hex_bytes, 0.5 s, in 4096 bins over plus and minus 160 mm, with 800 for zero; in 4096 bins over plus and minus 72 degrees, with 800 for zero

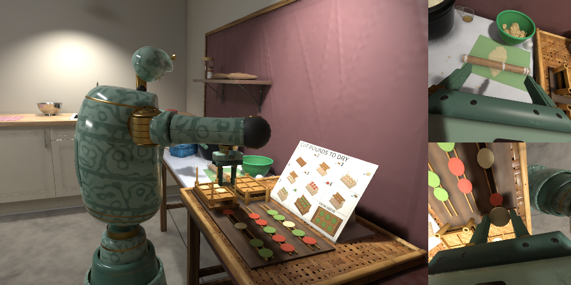R 59 388 1055, -1 100 -1, -94 -1 -35, 42. L -61 360 1586, 70 64 31, 40 1 -92, 110. Base. Camera 563, 1 21 98, 100 -3 0

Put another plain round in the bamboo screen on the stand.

2CE88A7AD8028058019F8800800800800800800000800800800
